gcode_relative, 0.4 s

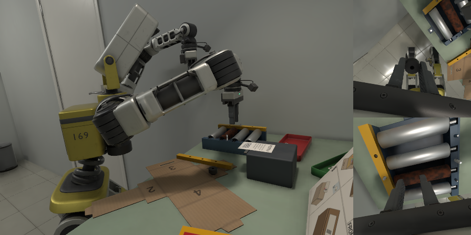R 494 -44 98, -1 0 -100, -77 -63 1, 30. L 381 111 270, 0 0 -100, -24 -97 0, 26. Base. Camera 80 -738 301, 24 95 -21, 96 -26 -9

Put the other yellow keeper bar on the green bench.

T1 G91 G1 X44.3 Y27.1 Z-21.4
T2 G91 G1 X0.0 Y0.0 Z0.0 A0.0 B0.0 C0.0 S22.3
